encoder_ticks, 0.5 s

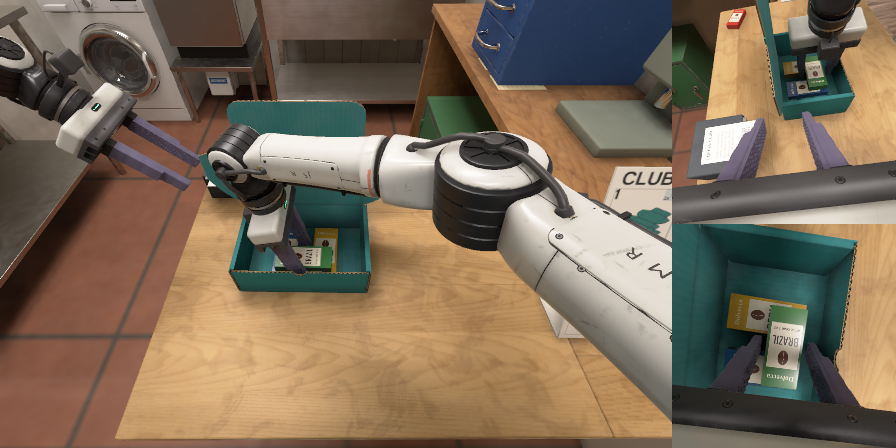R joints 80 -17 -101 49 -97 91 -21, 467 66 39, -1 -25 -97, -100 3 0, 64. L joints 89 48 -100 54 142 -81 -94, 565 271 174, -1 -71 -71, -100 2 0, 52. Torso joints 386. Base. Head 0 52. Camera 145 0 548, 62 0 -78, 0 -100 0
2957,1854,895,2600,945,3080,1808,64,3062,2596,905,2658,3660,1129,981,52,386,0,0,2048,2048,2636

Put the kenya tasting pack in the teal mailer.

3044,1908,943,2718,986,3148,1828,104,3062,2595,905,2658,3660,1129,982,52,386,0,0,2048,2048,2636
